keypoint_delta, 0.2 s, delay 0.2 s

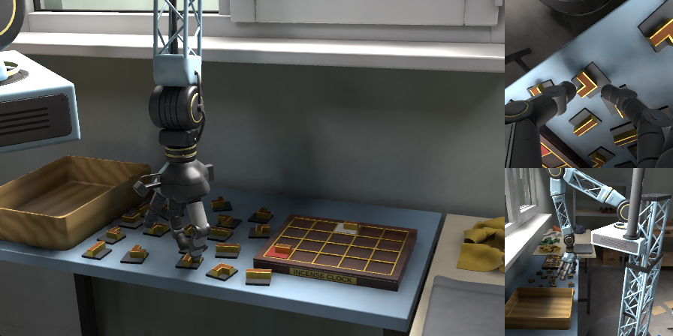R -146 577 1214, 1 100 -3, -53 3 85, 32, tips 0 -29 176, 30 124 157, 0 27 178, -30 124 157. Camera 624, -1 33 94, 100 3 0

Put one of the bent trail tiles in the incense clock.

R502518500496501505501500498t500502500i500500500m500498500r500500500
